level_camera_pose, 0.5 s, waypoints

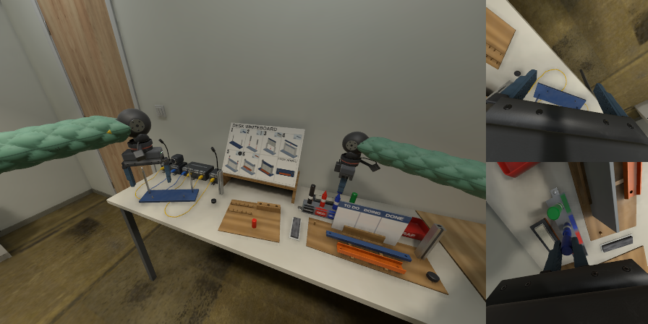R 435 415 596, 0 100 0, -54 0 -84, 20. L -334 319 502, 0 100 0, -97 0 -23, 110. Base. Camera 580, 0 44 90, 100 0 0
R609604399500600500446500416020 L416580375500600500403500477110 B500500500

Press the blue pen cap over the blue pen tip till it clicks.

R609612399500600500446500416000
